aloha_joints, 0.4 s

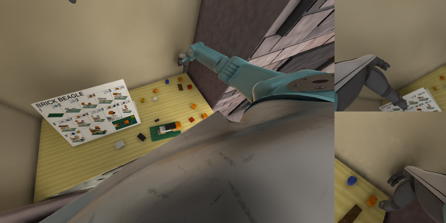R joints 49 39 -40 45 48 -41 11, 606 -471 848, 0 1 -100, 97 -22 0, 56, tips 15 11 125, 23 81 125, 6 82 126. L joints 107 -5 -56 63 50 -107 54, 542 -31 1323, 0 0 -100, -100 0 0, 96, tips 15 12 123, 21 -106 124, 4 -106 125. Torso joints 380. Base. Camera 100 -34 1417, 40 -25 -88, -53 -85 0
[1.864, -0.084, -0.975, 1.103, 0.876, -1.870, 0.945, 1.00, 0.015, 0.012, 0.123, 0.021, -0.106, 0.124, 0.004, -0.106, 0.125, 0.852, 0.678, -0.696, 0.784, 0.837, -0.713, 0.194, 0.58, 0.015, 0.011, 0.125, 0.023, 0.081, 0.125, 0.006, 0.082, 0.126, 0.380, 0.000, 0.000, 0.000]

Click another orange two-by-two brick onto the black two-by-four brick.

[1.847, -0.101, -0.933, 1.099, 0.827, -1.889, 0.926, 1.00, 0.015, 0.012, 0.123, 0.021, -0.106, 0.124, 0.004, -0.106, 0.125, 0.841, 0.671, -0.664, 0.790, 0.811, -0.720, 0.191, 0.58, 0.015, 0.011, 0.125, 0.023, 0.082, 0.125, 0.006, 0.082, 0.126, 0.374, 0.000, 0.000, 0.000]
